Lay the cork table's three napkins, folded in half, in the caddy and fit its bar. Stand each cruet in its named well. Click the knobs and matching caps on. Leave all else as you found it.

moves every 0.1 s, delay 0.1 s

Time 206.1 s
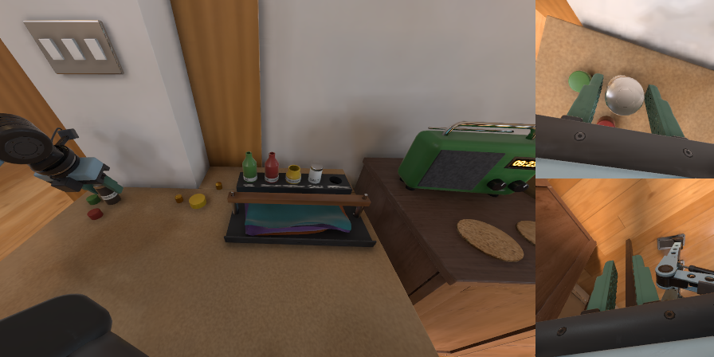C538 R610581213500600501463501407020e619547140 L388585347498591540600500505050e354543257 E522538

hold
hold
hold
L500499500500500500460
L500500500500500500460
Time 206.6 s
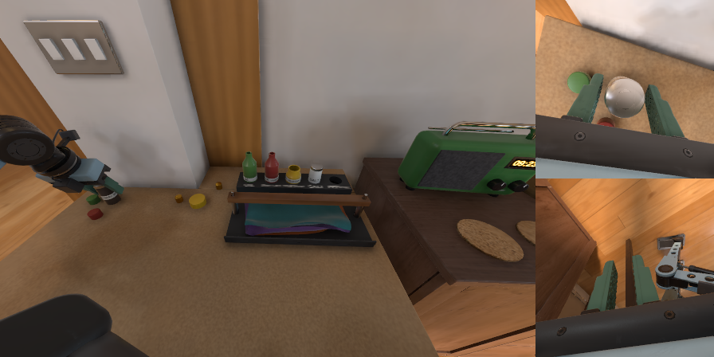C538 R610581213500600501463501407020e619547140 L388585348498591540600500505050e354543257 E522538

L500500500500500500460
L500500500500500500490
L500500500500500500490
L500500500500500500490
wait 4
L500493499
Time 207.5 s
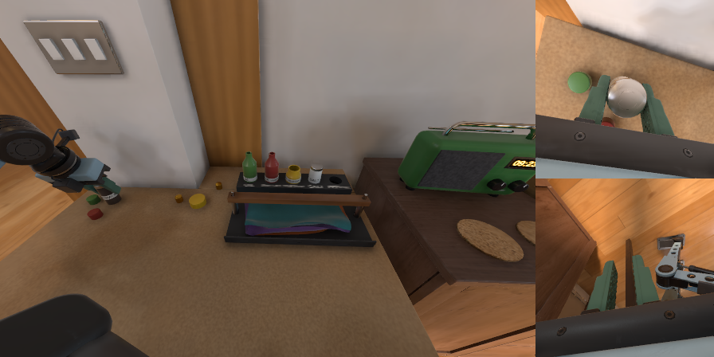C538 R610581213500600501463501407020e619547140 L387585348498591541600500505035e354543257 E522538

L501484498
L503475497e500502503
L507469496e502502507
L514469495500501500500
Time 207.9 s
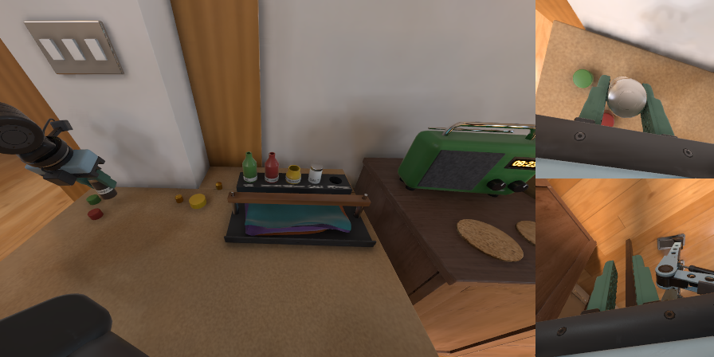C538 R610581213500600501463501407020e619547140 L388577347498591541600500505035e354544257 E522538

L521473495
L526477496500502500500
L529480496500503500500
L531485497500503500500
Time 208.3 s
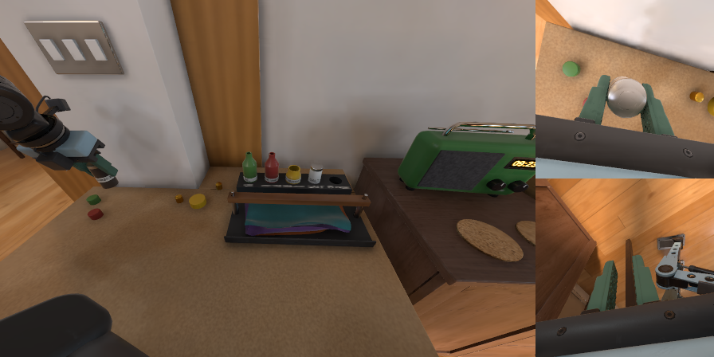C538 R610581213500600501463501407020e619547140 L398566344499591541600500502035e356543262 E522538

L534488498500503500500
L535491498500503500500
L535493498500503500500
L535495499500503500500
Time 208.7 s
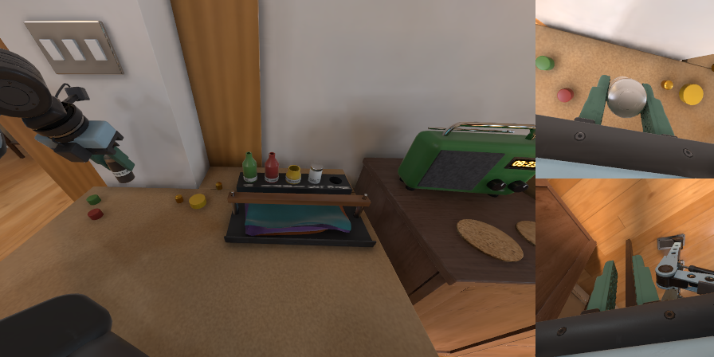C538 R610581213500600501463501407020e619547140 L413561343501591541600500498035e359540271 E522538

L535496499500503500500
L535496499500503500500
L535496499500503500500
L535496499500503500500e517492522
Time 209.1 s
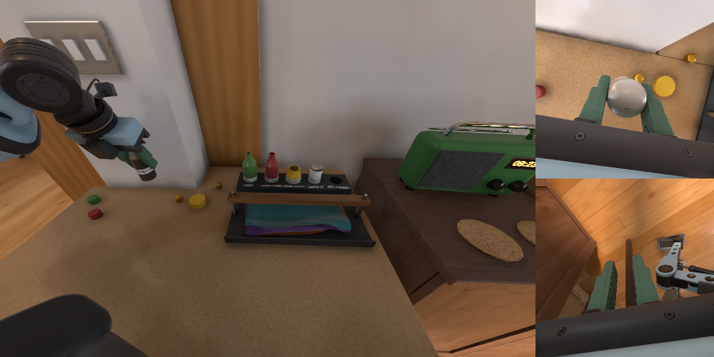C538 R610581213500600501463501407020e619547140 L428560343502591540600500493035e365538282 E522538

L536497498500503500500e518490522
L536497498500503500500e520491522
L536498499500503500500e520494522
L535497499500503499500e522493521
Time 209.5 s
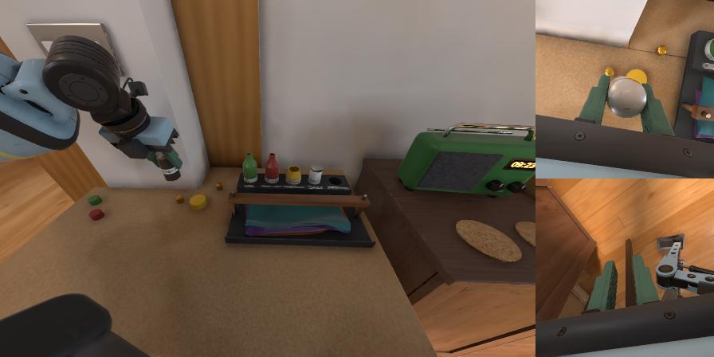C538 R610582214500600501463501407020e619547140 L444559342504592540599500489035e373535292 E522538

L535497499500504499500
L536498499501504500500
L536499499501503500500
L536499498500503500500
